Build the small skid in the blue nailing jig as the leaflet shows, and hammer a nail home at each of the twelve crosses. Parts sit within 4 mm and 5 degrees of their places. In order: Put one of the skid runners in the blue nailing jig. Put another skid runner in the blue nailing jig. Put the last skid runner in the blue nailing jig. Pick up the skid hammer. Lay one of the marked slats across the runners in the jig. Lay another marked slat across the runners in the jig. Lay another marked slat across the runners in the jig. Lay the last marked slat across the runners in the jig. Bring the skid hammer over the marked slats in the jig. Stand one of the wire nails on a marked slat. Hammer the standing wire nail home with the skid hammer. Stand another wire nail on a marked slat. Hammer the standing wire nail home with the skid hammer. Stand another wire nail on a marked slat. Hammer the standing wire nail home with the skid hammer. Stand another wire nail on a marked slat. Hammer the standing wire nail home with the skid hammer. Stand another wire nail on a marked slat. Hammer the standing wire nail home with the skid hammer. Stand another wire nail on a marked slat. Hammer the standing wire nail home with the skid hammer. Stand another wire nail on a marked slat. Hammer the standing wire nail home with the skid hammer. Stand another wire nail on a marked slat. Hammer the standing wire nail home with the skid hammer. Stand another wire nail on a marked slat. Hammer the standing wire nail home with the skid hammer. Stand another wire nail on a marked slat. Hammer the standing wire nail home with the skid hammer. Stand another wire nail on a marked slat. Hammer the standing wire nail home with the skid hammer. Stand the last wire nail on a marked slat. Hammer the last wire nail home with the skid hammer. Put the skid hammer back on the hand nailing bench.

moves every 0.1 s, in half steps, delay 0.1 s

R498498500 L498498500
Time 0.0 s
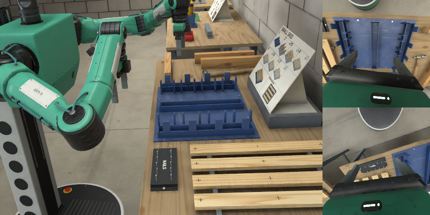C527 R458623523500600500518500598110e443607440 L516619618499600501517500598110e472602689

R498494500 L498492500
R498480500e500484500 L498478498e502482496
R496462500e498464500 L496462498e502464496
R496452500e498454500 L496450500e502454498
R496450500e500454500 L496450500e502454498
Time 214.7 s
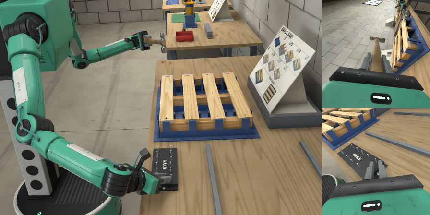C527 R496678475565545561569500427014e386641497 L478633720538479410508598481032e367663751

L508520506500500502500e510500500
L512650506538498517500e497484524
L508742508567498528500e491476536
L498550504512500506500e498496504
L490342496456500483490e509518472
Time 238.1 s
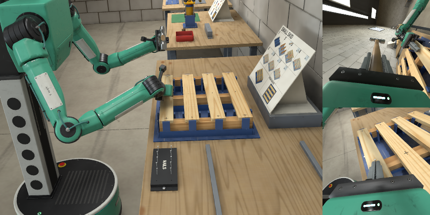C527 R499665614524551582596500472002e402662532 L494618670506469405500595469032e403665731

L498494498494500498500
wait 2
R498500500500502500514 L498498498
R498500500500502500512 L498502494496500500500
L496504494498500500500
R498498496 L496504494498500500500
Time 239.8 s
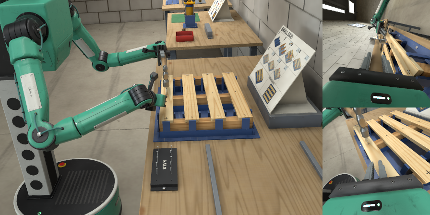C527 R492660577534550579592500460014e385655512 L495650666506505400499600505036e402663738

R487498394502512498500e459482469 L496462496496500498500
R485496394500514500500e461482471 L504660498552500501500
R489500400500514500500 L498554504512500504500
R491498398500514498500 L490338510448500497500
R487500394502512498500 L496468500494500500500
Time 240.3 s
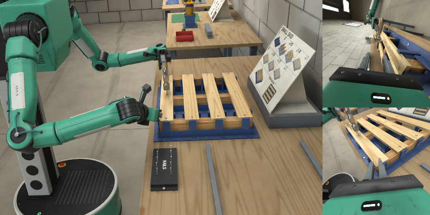C527 R489659548545549575586500449014e373650503 L495647666506498400499600498032e402664736

R485498394502512500500 L504664498552500503500
R489504398500514500500e480488489 L500556502512500504500
R491504406500512500500e486492492 L490320506442500498500
R492504440502508500500 L486318504448500495500
L490420504476500497500
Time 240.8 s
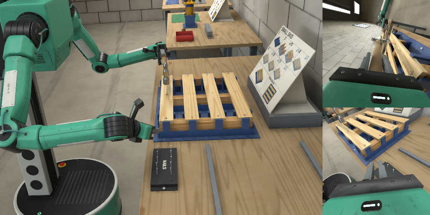C527 R487660520554547570579500439014e366646498 L495635666506485401499599485033e402665733

R498498502
R500496506498500500500
hold
hold
R493508456500506500500 L498488502492502500500
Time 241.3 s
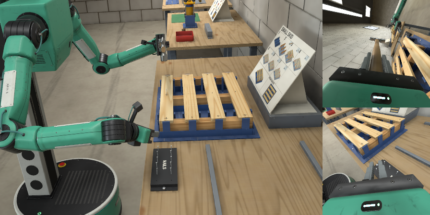C527 R487660517555547569579500438014e365646498 L494625666506477403500597477032e403665731

R492518414500510498500 L500510502498500500500
R491528398502512498500 L508642496542498501500e495482540
R493532400502514500500 L510740498572500504500e496476558
R494540410500512500500 L500560506514500502500e500494514
R494544422500510498500 L490346504448500497500e507514464
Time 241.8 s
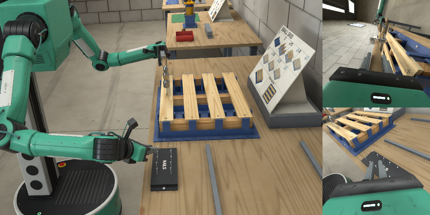C527 R485667497561546565573500431014e365644497 L496651666506505400499600505035e402662738

R495550448500508500500 L496470500500500500500e508496504
R495546476 L502664502558500502500e503484532
R500528498 L500554506518500504500e500496510
R500506502 L492342506452500497500e511508470
L496472498498500500500e506496502
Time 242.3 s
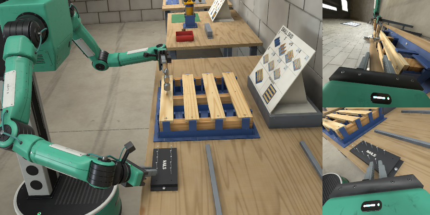C527 R484678485564545562569500428014e369646498 L496649666506500400499600500032e402663737

L502660502556500500500e503484532
L498552504516500502500e500496510
L492342506456500499500e511510472
L496468498502500500500
L502658500556500500500
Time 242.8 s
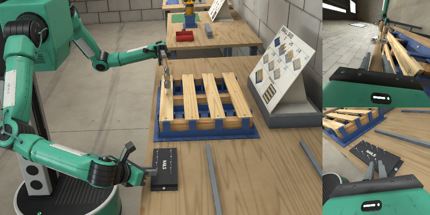C527 R485678485564546561569500428014e369646498 L495638666506492400498600492033e403663736

L498552506516500502500
L490318508444502498500
L488314504448502497500
L492414504
hold
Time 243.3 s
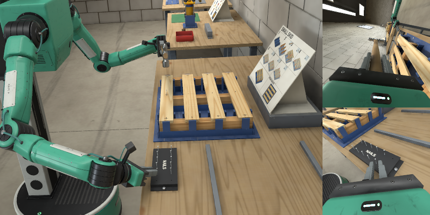C527 R484678485564546561569500428014e368646498 L495626666506483402500599483032e404664734

L500498504494500500500
hold
hold
L490494502494500498500
L488520504502500498500
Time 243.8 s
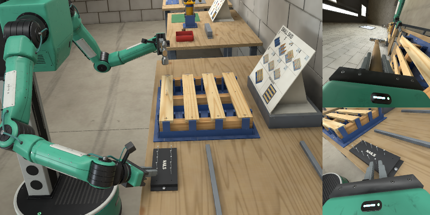C527 R484678485564546561569500428014e368646498 L495626666506483402499599483032e404664734

L500652504542498501500
L510742508568498504500
L500552504510500502500
L490342496454500499500
L496464496502500498500e510488512
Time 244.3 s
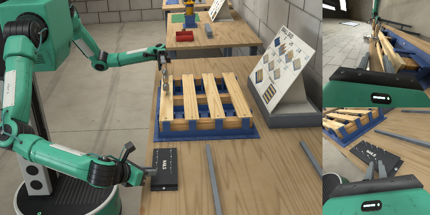C527 R484678485564546561569500428014e368646498 L495650667506502400499600502032e401664737

L504658506554500501500e505476542
L500552508512500504500e500494512
L490342502454500499500e509512468
L496468498500500500500e508498502
L504660504554500501500
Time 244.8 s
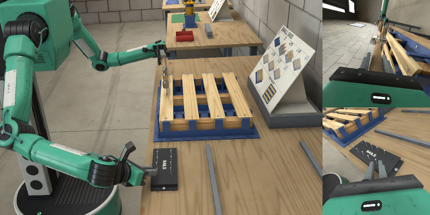C527 R485678485564546561569500428014e369646498 L495638666506494400499600494033e402663736

L500552506514500502500
L490318504444502498500
L488314500448502497500
L490416502
hold
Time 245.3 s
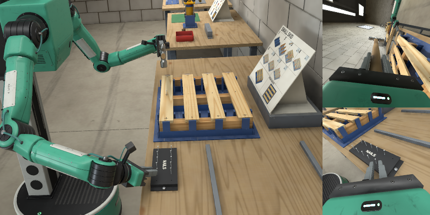C527 R484678485564546561569500428014e368646498 L494626666505484401501599484032e404664734

L500496506496500500500
hold
hold
L502496502
L506520502500498500500
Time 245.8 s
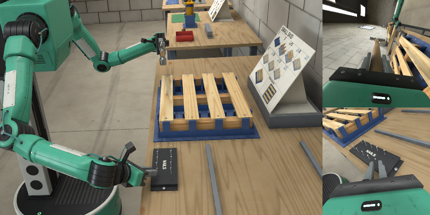C527 R484678485564546561569500428014e368646498 L494626666505484401500599484032e404663735

L512652498542498501500
L510742498570500502500
L498554504512500502500
L490342504452500501500
R498498500 L496466498502500500500
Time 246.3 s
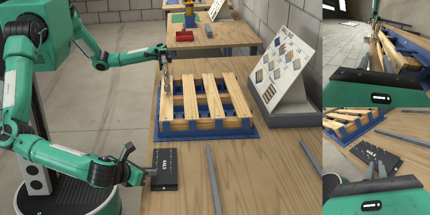C527 R484678485564546561569500428014e368646498 L496650666506502400499600502032e402663736

L502658500554500501500e505478540
L498552506514500502500e500492518
L492340510454502499500e509506476
L496466500500500500500
L502658498556500500500
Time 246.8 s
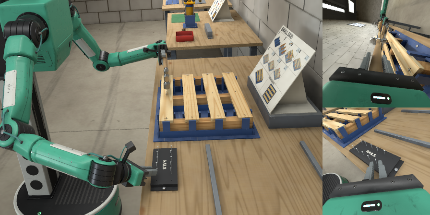C527 R485678485564546561569500428014e369646498 L496638666506494400498600494033e403663736

L496554504514500502500
L490316510446500497500
L488314508452502497500
L490416504478502499500
hold
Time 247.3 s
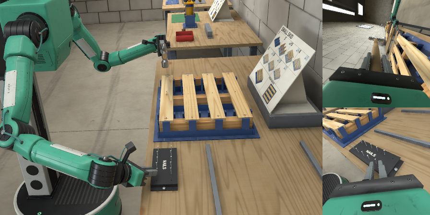C527 R484678485564546561569500428014e369646498 L495626666506485401500599485032e405663734

L500498506494500500500
L498496504
hold
L494498502496498498500
L484510508498492500500
